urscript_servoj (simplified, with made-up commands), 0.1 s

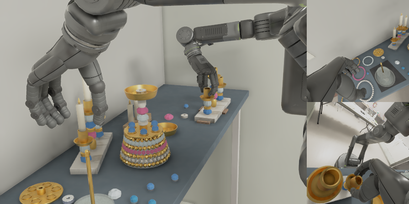R joints 64 60 -69 69 104 -111 -135, 381 -429 115, 0 0 -100, -83 56 0, 35, tips 15 21 124, 24 72 126, 6 72 126, -10 40 66, -21 40 59. L joints 48 116 -43 119 113 -50 13, 327 434 337, 0 -20 -98, -100 0 0, 47, tips 15 -16 124, 21 -78 126, 4 -78 125, -12 -78 122, -27 -80 109. Torso joints 363. Base. Camera 13 841 518, 40 -86 -32, -91 -41 -5
right: servoj([1.1156, 1.0404, -1.2107, 1.2040, 1.8197, -1.9290, -2.3575])
right: rq_move(161)
right: set_thumb([0.015, 0.021, 0.124])
right: set_index([0.024, 0.072, 0.126])
right: set_middle([0.006, 0.072, 0.126])
right: set_ring([-0.010, 0.040, 0.066])
right: set_little([-0.021, 0.040, 0.059])
left: servoj([0.8419, 2.0332, -0.7426, 2.0854, 1.9695, -0.8744, 0.2209])
left: rq_move(129)
left: set_thumb([0.015, -0.016, 0.124])
left: set_index([0.021, -0.078, 0.126])
left: set_middle([0.004, -0.078, 0.125])
left: set_ring([-0.012, -0.078, 0.122])
left: set_little([-0.027, -0.080, 0.109])
set_torso([0.363])
set_base([0.000, 0.000, 0.0000])

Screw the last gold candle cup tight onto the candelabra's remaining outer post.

right: servoj([1.1130, 1.0423, -1.2090, 1.2101, 1.8214, -1.9219, -2.3354])
right: rq_move(173)
right: set_thumb([0.015, 0.024, 0.124])
right: set_index([0.024, 0.068, 0.126])
right: set_middle([0.006, 0.068, 0.126])
right: set_ring([-0.010, 0.041, 0.065])
right: set_little([-0.022, 0.040, 0.059])
left: rq_move(128)
left: set_thumb([0.015, -0.015, 0.124])
set_base([0.000, 0.000, 0.0003])
